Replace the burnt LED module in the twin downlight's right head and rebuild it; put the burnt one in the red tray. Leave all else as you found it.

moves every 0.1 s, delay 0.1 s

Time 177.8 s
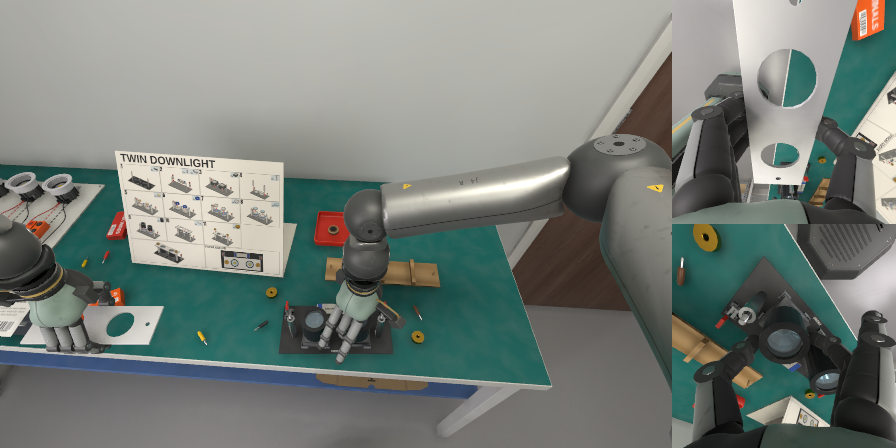C548 R513659324500600500442500418055t500463645i523589640m500536646r477590639e580558318 L393640313500600500500500600047t500537644i523472646m500472646r477471646e359547252 E500548

R501499499500449500500i500508494r500507494
R501499499500450500500t500497500r500510492
R500499499501449500500m500501500r500509493e493487502
R500499499500449501500i500504497r500506495
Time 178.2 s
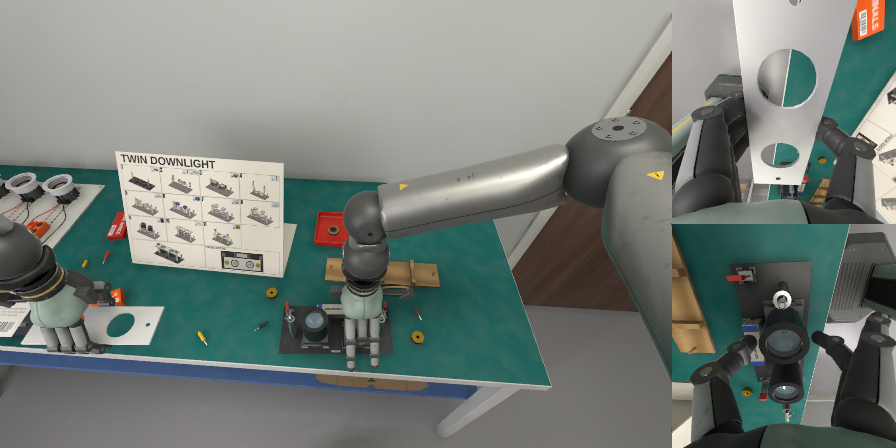C548 R513660324501600500505500400064t500458645i523594637m500540647r477596635e578553318 L393641313500600500500500600047t500537644i523472646m500472646r477471646e359547252 E500548

R501499499500449500500i500504497
R501499499500449500500i500504497r500501499e492485501
R501499499500452500500t500502500i500506494m500498500
R501499500500470500500t500505500m500495500
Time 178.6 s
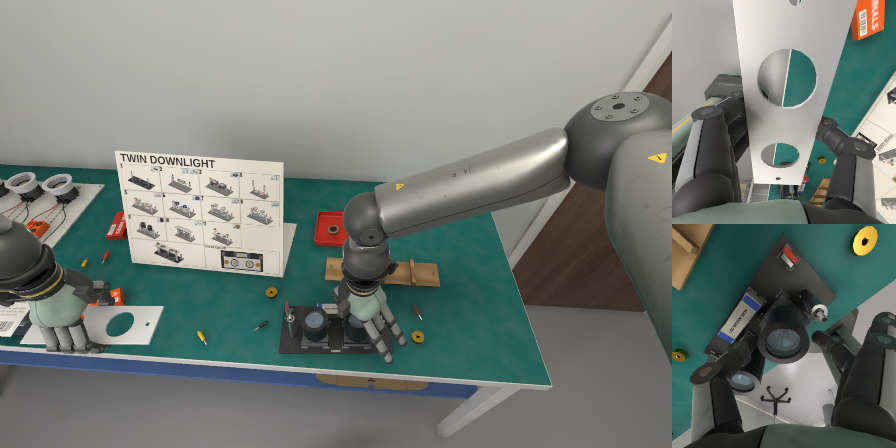C548 R513659324500600500578500438064t500458645i523598634m500540647r477600632e575546319 L393640313500600500500500600047t500537644i523472646m500472646r477471646e358547252 E500548

R501499499500488500500
Rt500505500m500495500
Rt500505500m500495500
Rt500505500m500495500
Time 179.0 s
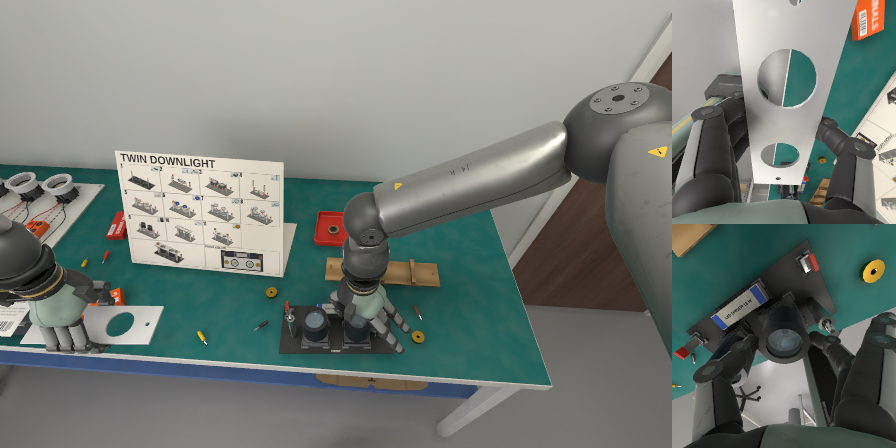C548 R513659324500600500589500454056t500462645i523598633m500536647r477601631e574544319 L393640313500600500500500600047t500537644i523472646m500472646r477471646e359547252 E500548

Rt500501500m500498500
Rt500505499i500503497m500492499r500501499
Rt500509498i500501500m500486497r500497502
R501500499500504501500t500511498i500497502m500482496r500494505
R501500499500520501500i500495504r500493505
R501499499500537500500t500512498i500494505m500482496r500495504
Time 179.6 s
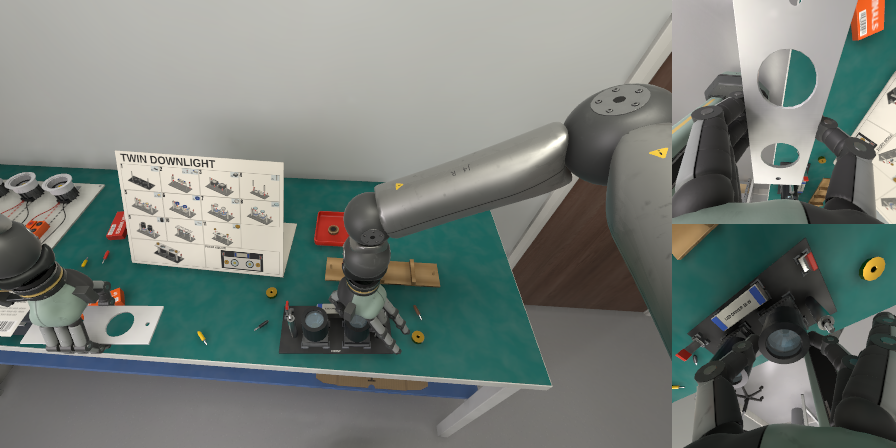C548 R513659324500600500586500449051t500465645i523596635m500533647r477595636e574544319 L393640313500600500500500600047t500537644i523472646m500472646r477471646e359547252 E500548

R501499499500545500500i500493505r500497502
R501500499500545500500i500496503r500499501e503511499
R501500499500536500500i500497502
R501499499501526500500
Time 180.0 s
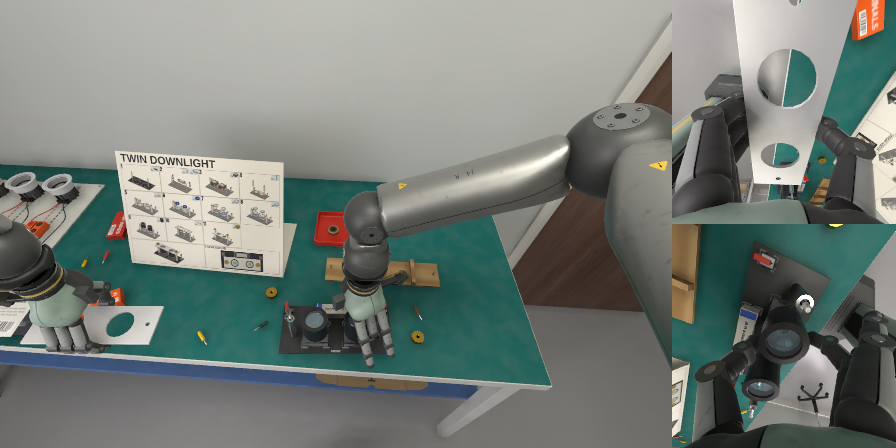C548 R513659324500600500539500408050t500465645i523590639m500533647r477589640e577549319 L393640313500600500500500600047t500537644i523472646m500472646r477471646e358547252 E500548

R501499499501521500500
R501500499500520500500
R501500499500521500500i500499501
R501499499500521500500
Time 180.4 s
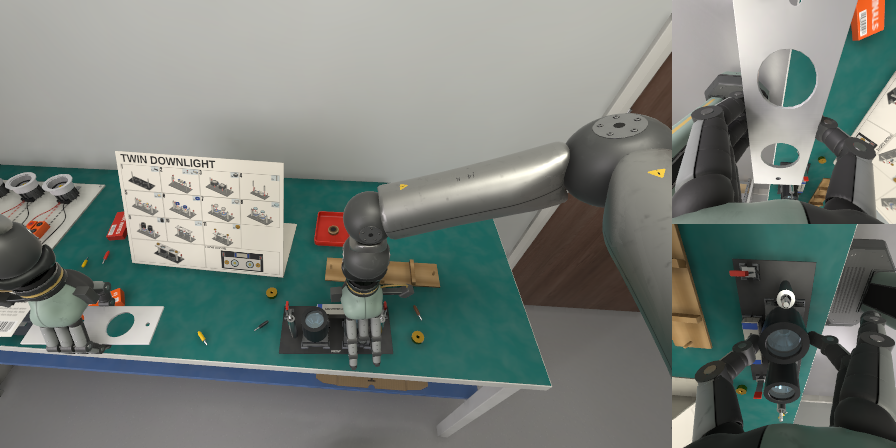C548 R513659324500600500507500400050t500465645i523588640m500533647r477589640e578552319 L393640313500600500500500600047t500537644i523472646m500472646r477471646e359547252 E500548

R501499499500520500500
R501500499500520501500i500501499r500499500
R501500499500521501500
R501499499500520500500r500498501e500501500
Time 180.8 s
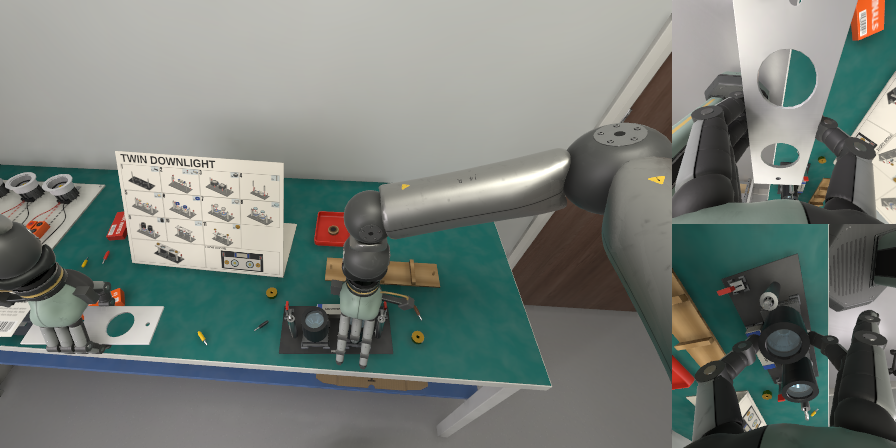C548 R513659324500600500477500403050t500465645i523586642m500533647r477588640e579555318 L393640313500600500500500600047t500537644i523472646m500472646r477471646e359547252 E500548

R501500499500515500500i500503498r500495503
R500499499500498500500
hold
hold
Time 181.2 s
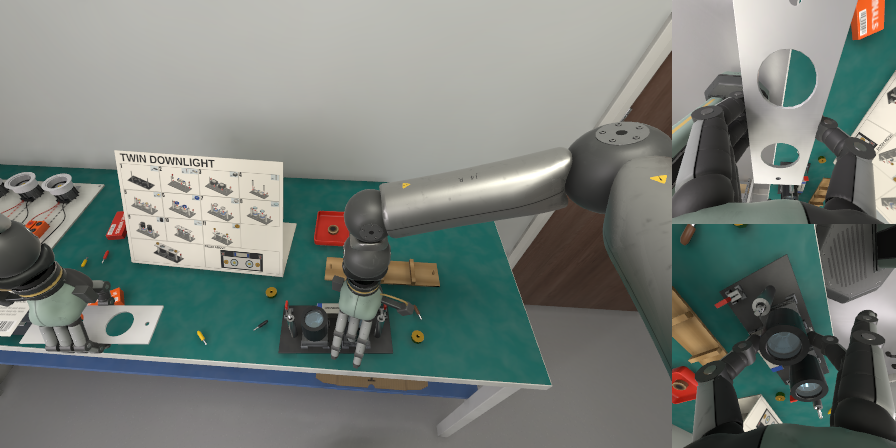C548 R513659324500600500468500405050t500465645i523586642m500533646r477584643e579554318 L392640313500600500500500600047t500537644i523472646m500472646r477471646e358547252 E500548

hold
hold
Rt500509498i500502499m500486497 L508499498
Rt500504499i500501499m500495499 L517500498
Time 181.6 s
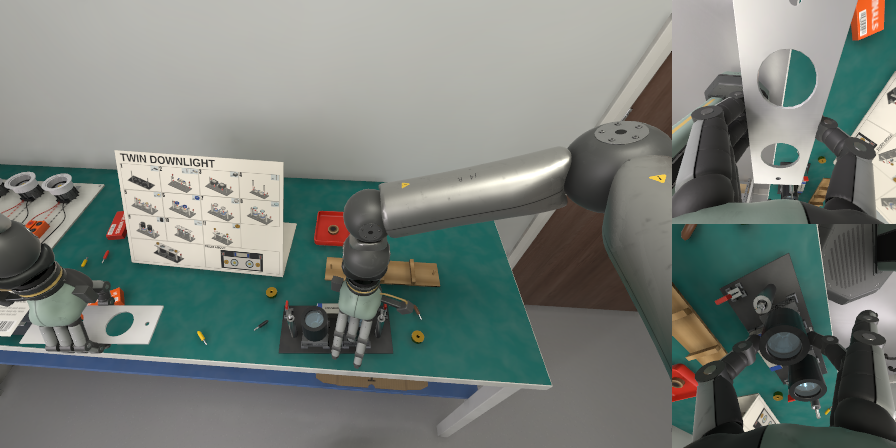C548 R513659324500600500469500405050t500465645i523586642m500533646r477583643e579554318 L393640313500600500500500600047t500537644i523472646m500472646r477471646e358547252 E500548

Rt500499500i500499500m500501500 L527500497
R501498499i500499500 L535501496
R501493499t500499500i500497502 L544502496e511489531
R501486499t500499500m500501500 L551503495e516486539
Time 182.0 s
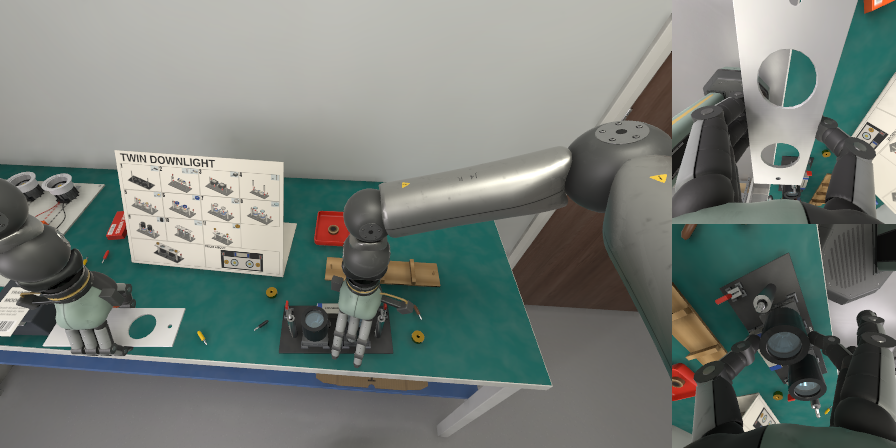C548 R513658324500600500469500405054t500463645i523585642m500535647r477583643e579554318 L405641312500600500500500600047t500537644i523472646m500472646r477471646e360545258 E500548

R503478499500498501500t500498500i500499501m500502500r500501499 L555502495e520489544
R507473499500495500500t500502500i500516488m500498500r500520486 L555502494e526492547
R517473499500490500500t500505500i500519486m500495500 L555503494
R529477497500485500500 L555503494
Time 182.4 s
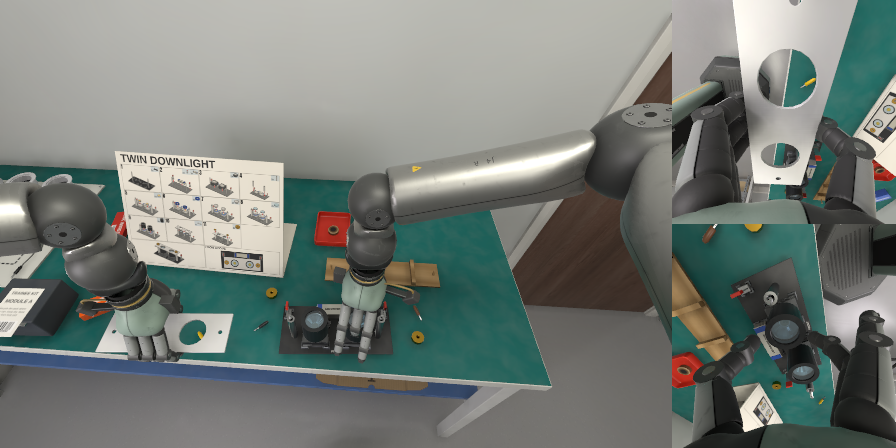C548 R515649324500600500474500403054t500463645i523592638m500535647r477593637e581549318 L428643310500600500500500600047t500537644i523472646m500472646r477471646e369541276 E500548

R542484497500481500500t500505500m500495500 L556503495
R550491496500478500500i500502498m500495499r500501499 L555503495
R552495497500476500500t500508499i500498502m500489498r500497503 L555503495e549500542
R551497497500477500500t500501500i500500499m500499500r500500499 L555503496
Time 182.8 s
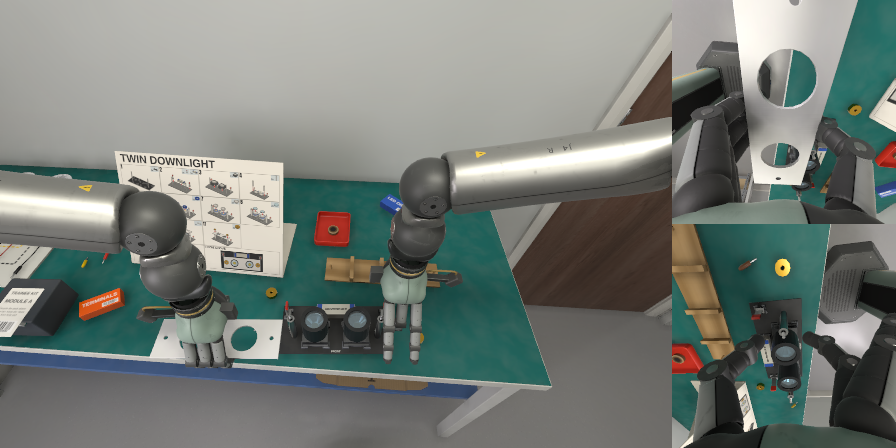C548 R533644323500600500503500400042t500468645i523602630m500528646r477602630e597542312 L452645308500600500500500600047t500537644i523472646m500472646r477471646e385540296 E500548

R545498497500480500500r500501499 L554503496500500500500
R539499497500484500500t500498500 L553503495
R528499497500489499500t500499500i500502498 L552503495
R518499498500493499500i500502498 L550503495e552505519
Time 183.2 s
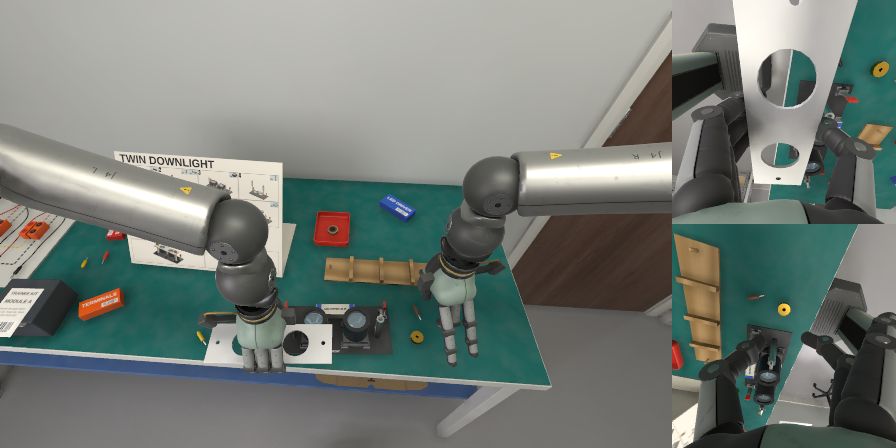C548 R551643322499600500530500405041t500469645i523598633m500528646r477603629e613541301 L475647306500600500500500600047t500537644i523472646m500472646r477471646e407542312 E500548

R508498499m500501500 L545503496e547502514
R502499499 L536502497e538505508
Ri500502498 L525501497e527505504
L516500498
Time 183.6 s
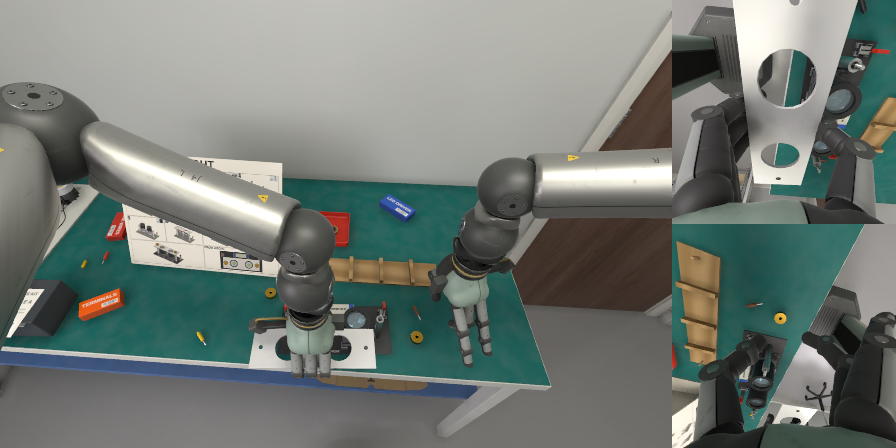C548 R554643322499600500534500406041t500469645i523597634m500529646r477603629e617541298 L493648305500600500500500600047t500537644i523472646m500472646r477471646e428544318 E500548

L507499499
hold
hold
hold
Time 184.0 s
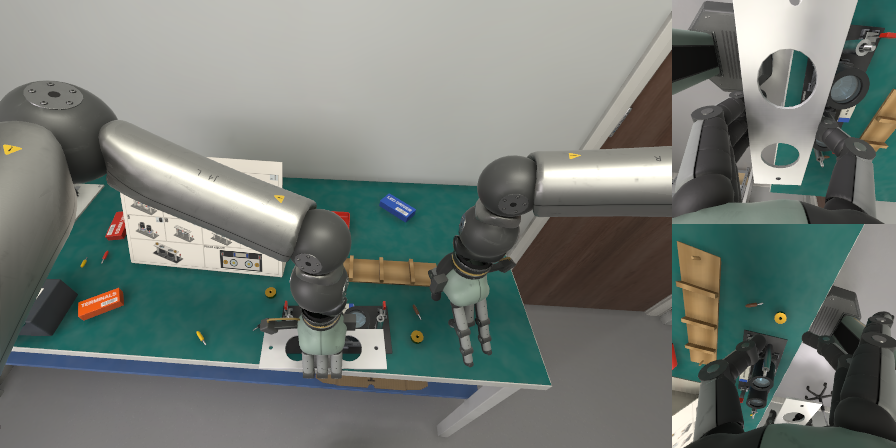C548 R554642322500600500534500406042t500469645i523595635m500529646r477603629e617540298 L497648305500600500500500600047t500537644i523472646m500472646r477471646e432544319 E500548

hold
hold
R499499499
R498499499 L498500499
R497499499 L497500499
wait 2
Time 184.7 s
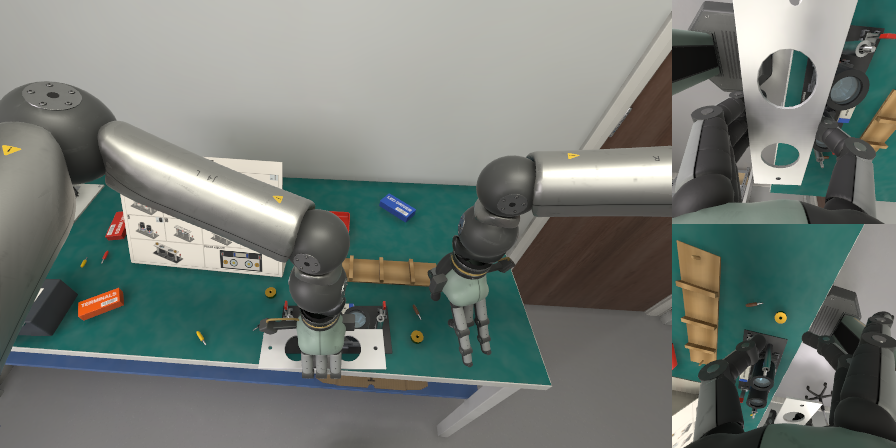C548 R554643322500600500534500406042t500469645i523595635m500529646r477603629e616540299 L496648305500600500500500600047t500537644i523472646m500472646r477471646e432544319 E500548

hold
L502500507
L504501515
L506503522
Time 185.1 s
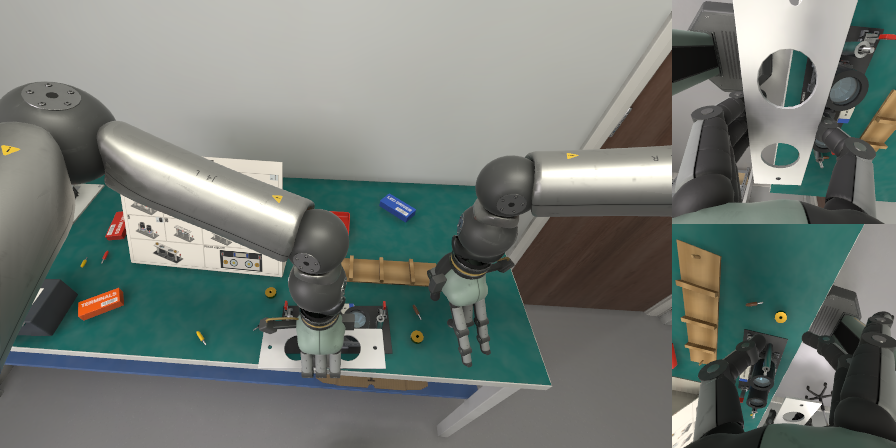C548 R554642322500600500534500406042t500469645i523595635m500529646r477603629e616540299 L497649306500600500500500600047t500537644i523472646m500472646r477471646e432544319 E500548

L507504526
L507504529
L507505528
L505507523
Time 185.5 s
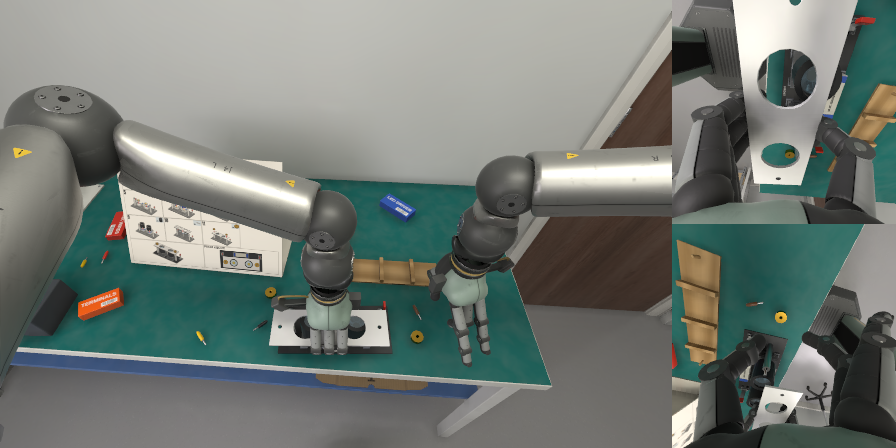C548 R554643322500600500534500406042t500469645i523595635m500529646r477603629e616540299 L499650315500600499500501600047t500537644i523472646m500472646r477471646e434545319 E500548

L503509516501500500500
L502509508
L501507502
L499504499
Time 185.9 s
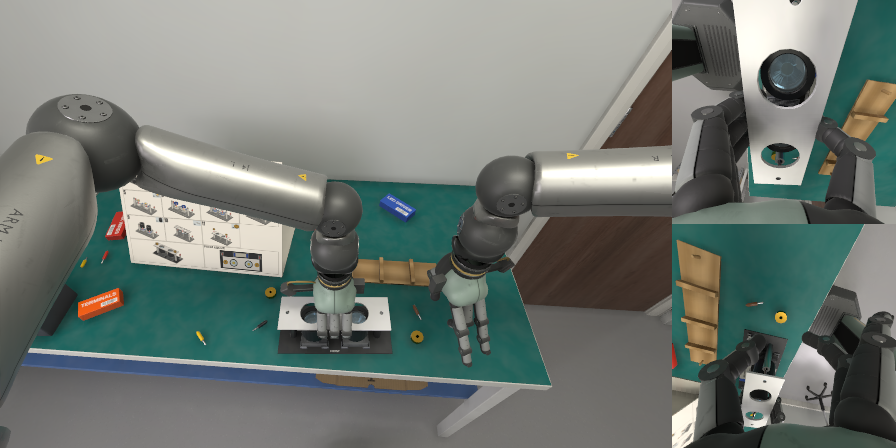C548 R554643322500600500534500406042t500469645i523595635m500529646r477603629e616540298 L502654325500600500500500600047t500537644i523472646m500472646r477471646e437548319 E500548

hold
L499499499
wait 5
L499500499
L499501499
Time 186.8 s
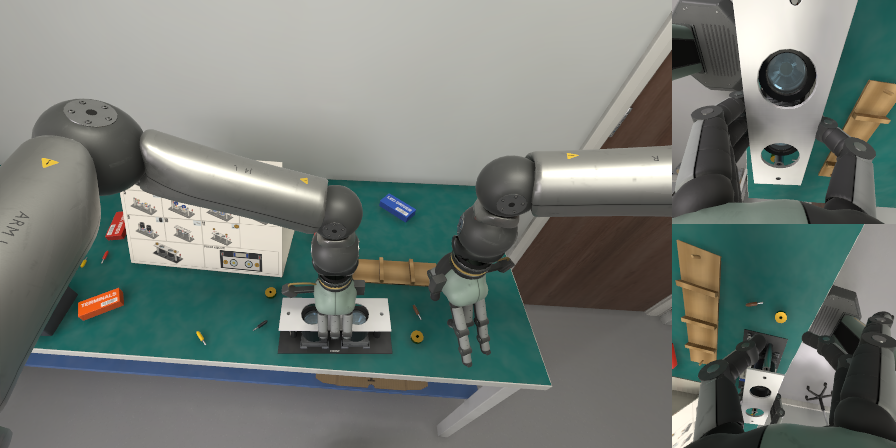C548 R554642322500600500534500406042t500469645i523595635m500529646r477603629e616540298 L502656325500600500500500600047t500537644i523472646m500472646r477471646e437549320 E500548

L499503499
L499504499
L499505499
L499505499
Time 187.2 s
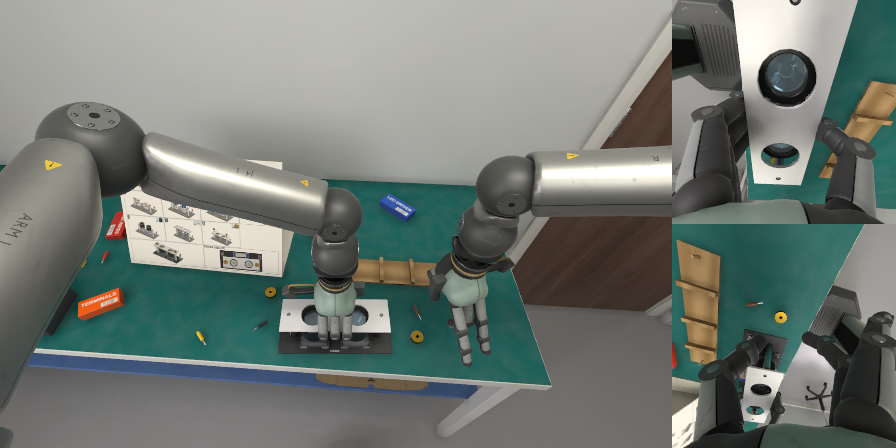C548 R554642322500600500534500406042t500469645i523595635m500529646r477603629e616540299 L502657325500600500500500600047t500537644i523472646m500472646r477471646e437550320 E500548

L499504499
L499503499
L499503499
L499503499
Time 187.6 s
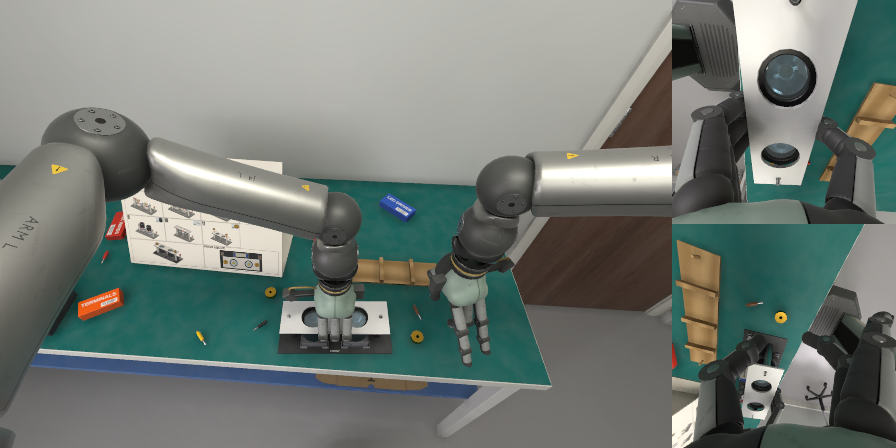C548 R554642322500600500534500406042t500469645i523595635m500529646r477603629e616540299 L502659325500600500500500600047t500537644i523472646m500472646r477471646e438551320 E500548

L499502499
L499501499
L499499499
hold
hold
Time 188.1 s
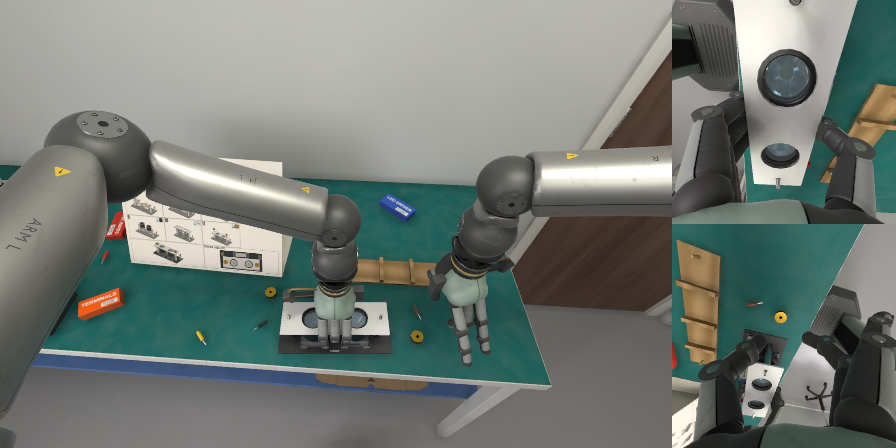C548 R554643322500600500534500406042t500469645i523595635m500529646r477603629e616540299 L502661325500600500500500600047t500537644i523472646m500472646r477472646e438552320 E500548

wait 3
Lt500491500i500504500m500504500r500504499
Lt500500503i500494502m500495503r500490503
Lt500517505i500468504m500478505r500462502
Lt500530502i500441492m500468502r500445494
Lt500534498i500443486m500467498r500441481
Lt500522497i500459481m500477497
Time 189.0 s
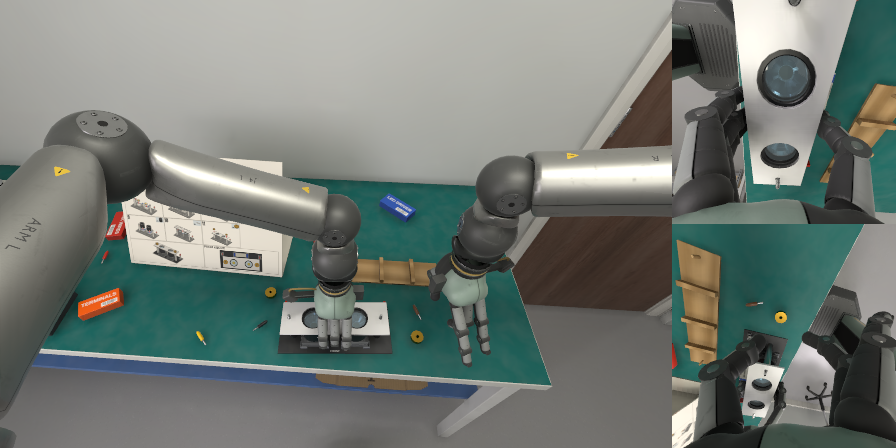C548 R554642322500600500534500406042t500469645i523595635m500529646r477603629e616540299 L502660325500600500500500600081t500551649i523440650m500452651r477437649e438552320 E500548

Lt500512497i500482489m500485497
Lt500507498i500490492r500492494
Lt500506498
R498500499 L499497499t500500499m500501499
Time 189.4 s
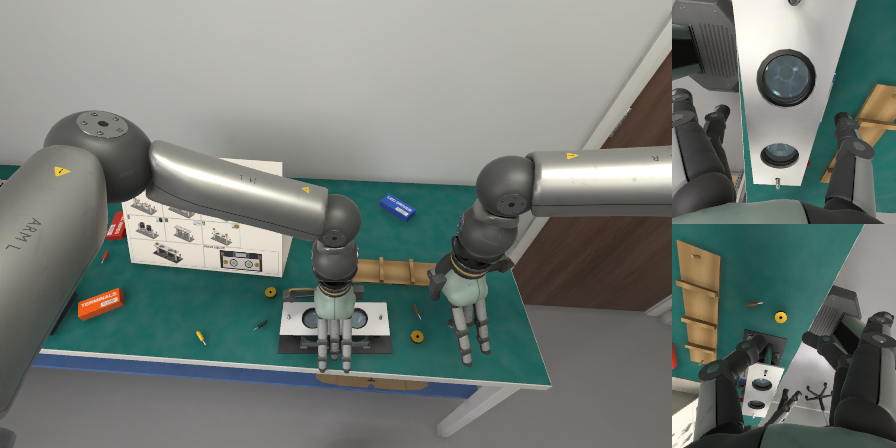C548 R554642322500600500534500406042t500469645i523595635m500529646r477603629e616540299 L502660325500600500500500600126t500573646i523401632m500427647r477399631e438552320 E500548

R493502499 L499492499t500494499m500505499
R488507499 L499484499t500491500m500508500
R485516499 L498476500500498500500t500490500m500509500
R486525498 L494472502500493500500t500491500m500510500
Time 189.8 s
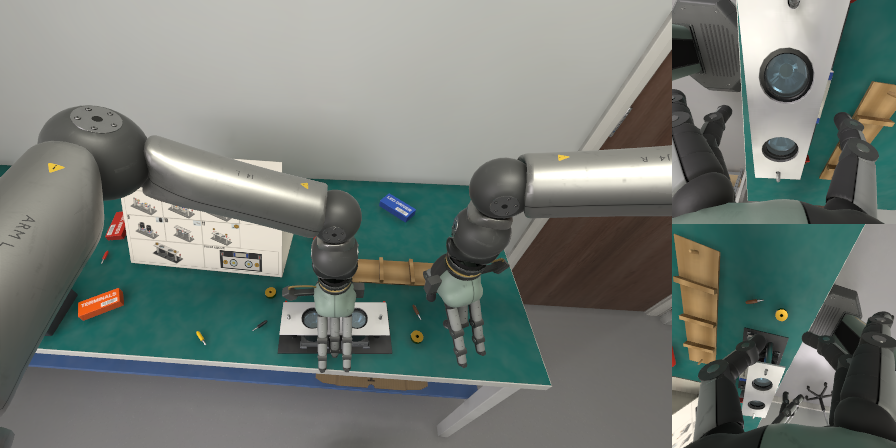C548 R551644322500600500534500406042t500469645i523595635m500529646r477603629e614541300 L502657325500600500500500600119t500569645i523398629m500432647r477399631e437550320 E500548

R490533498 L486474508500484500500t500492499m500511499
R493537499 L477479514499475500500t500494499m500511499
R496535499 L470486519499469500500t500494499m500511500
R498528499501501500500 L465493522500466500500t500494499m500510500
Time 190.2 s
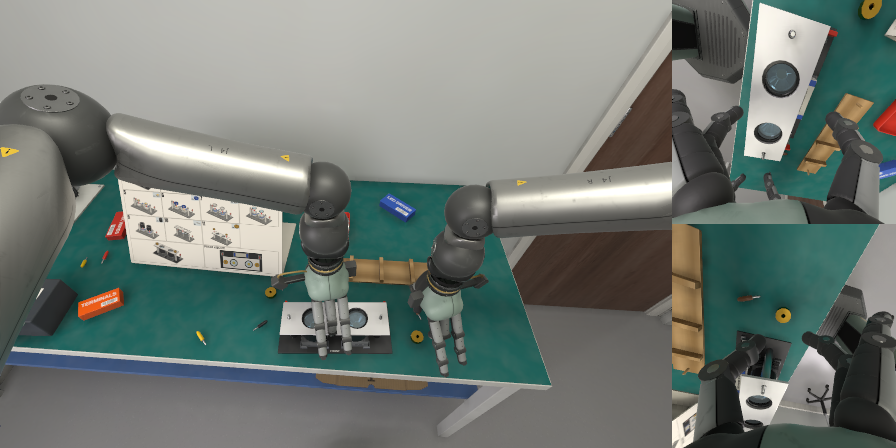C548 R547658322500600499534499406042t500469645i523595635m500529646r477603629e609550305 L496646329500600500478500597095t500559645i523398629m500446646r477399631e430545319 E500548

R499519499e495510503 L464497521500465500500t500493500m500511500e477493494
R500512498 L465499521500464501500t500492500m500511500e479490494
R500505498 L467499522501464501500t500491500m500512500e479498494
R500501499500500500500 L467501521500464500500t500491500m500512500e480506494
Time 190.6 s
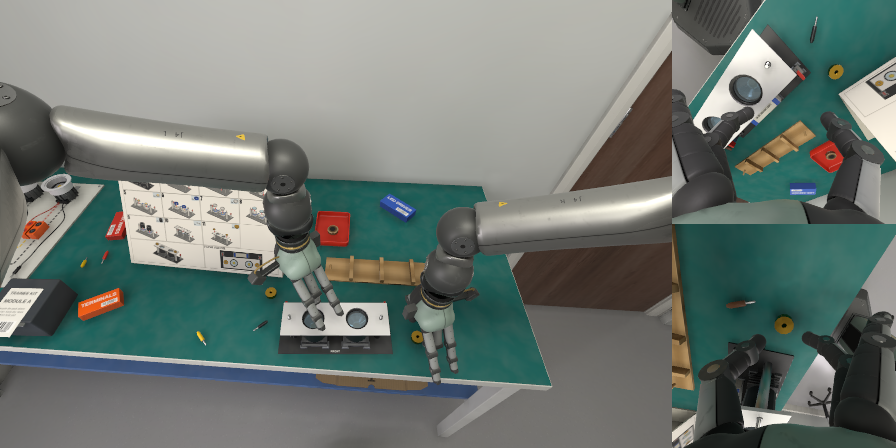C548 R547667322500600500534500406042t500469645i523595635m500529646r477603629e607555306 L482645339500600499432501573076t500552645i523398629m500459646r477399631e419542316 E500548

L466506521500465500500t500491500m500505500
L467514520500465500500t500491500m500505500
L472525517500466501500t500491500
L479533513500471501500t500490500
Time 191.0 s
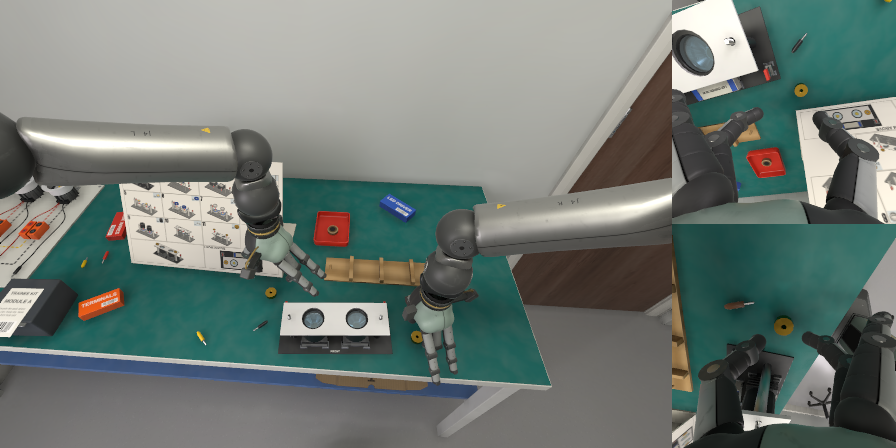C548 R547668322500600500534500406042t500469645i523595635m500529646r477603629e607556306 L468648348501600499404501528056t500542645i523398629m500468646r477399631e410547313 E500548

L488538507501484500500t500499500m500502500
L495535502501495500500t500496499i500502502m500508498r500500499
L498527499t500498500i500499500m500501500r500498498
L500516499t500495500m500498501r500498498
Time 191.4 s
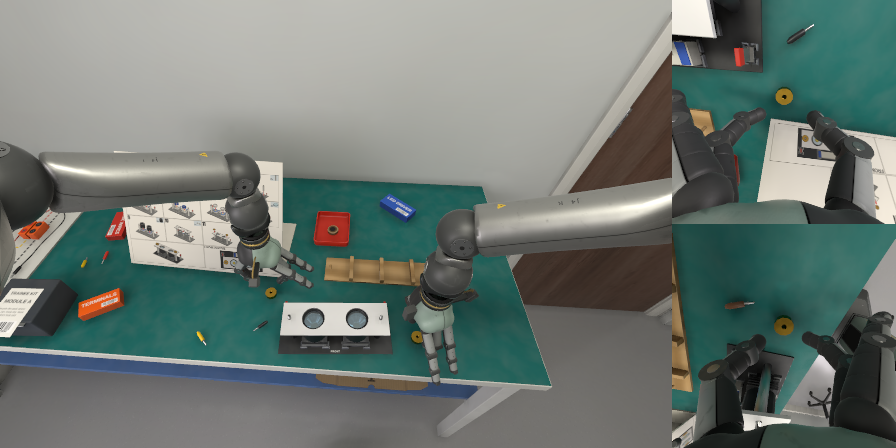C548 R547668322500600500534500406042t500469645i523595635m500529646r477603629e607556306 L462662352501600499400501500047t500536645i523398629m500471646r477399631e409557313 E500548

L500508498t500499500m500498501
Lt500496499i500501501m500506498r500498498
Lt500497500i500499499m500499500r500496496
Lr500496496
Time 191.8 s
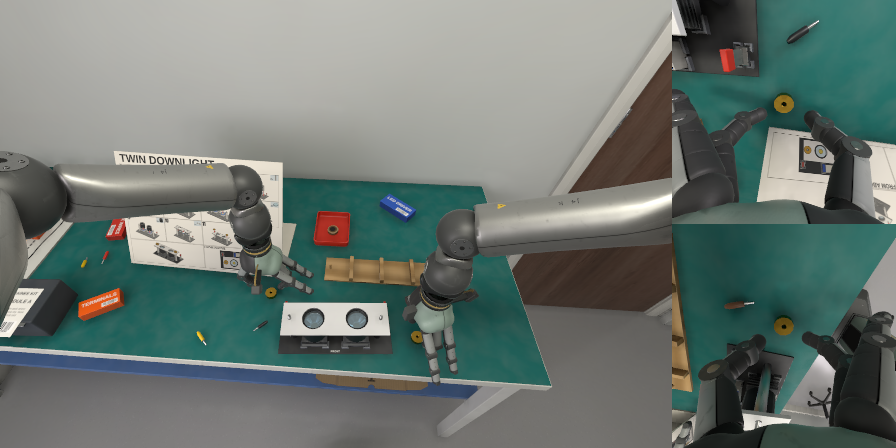C548 R547668322500600500534500406042t500469645i523595635m500529646r477603629e607556306 L462668352500600499400500500042t500533645i523398630m500474646r477401632e410560313 E500548

Lr500496496
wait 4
L500499499
L501499499
hold
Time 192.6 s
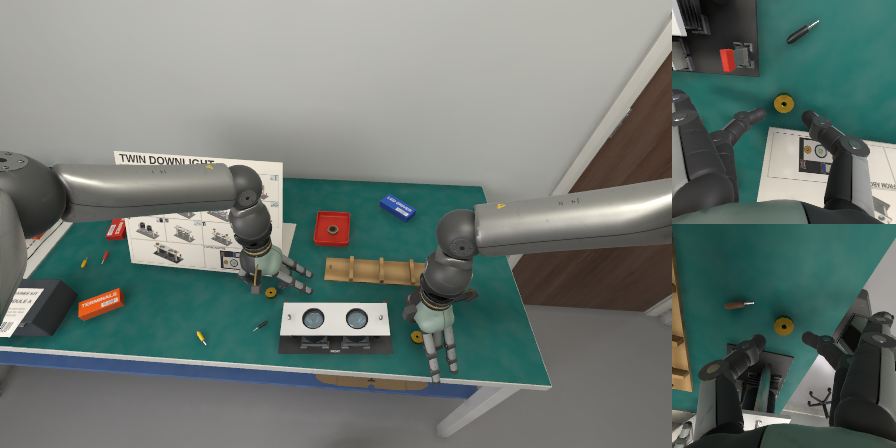C548 R547668322500600500534500406042t500469645i523595635m500529646r477603629e607556306 L462668352500600500400500501041t500530645i523399630m500471647r477401632e410560313 E500548

L500499499
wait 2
R501503499 L500503499
R501509499 L500508499
R501513499 L500512498
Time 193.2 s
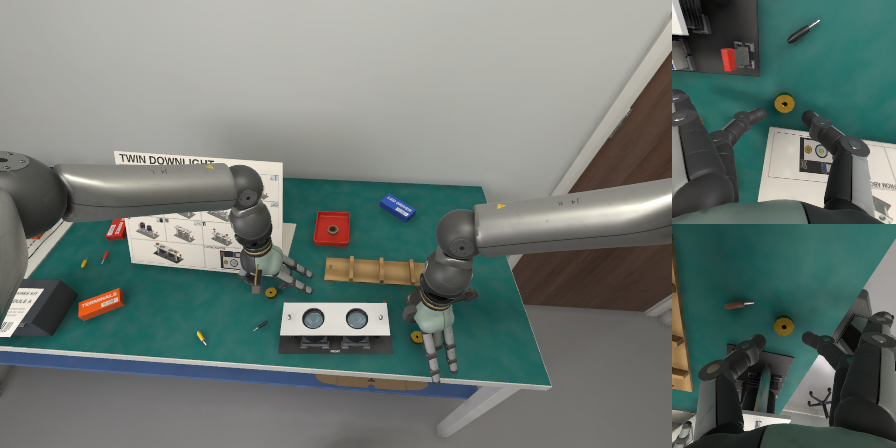C548 R547669322500600500534500406042t500469645i523595635m500529646r477603629e607556306 L462669352500600500400500501041t500530645i523399630m500471647r477401632e410560313 E500548

R501514499 L500514498
R501512499 L500512498
R500509499 L500508499
R500506499 L500505499
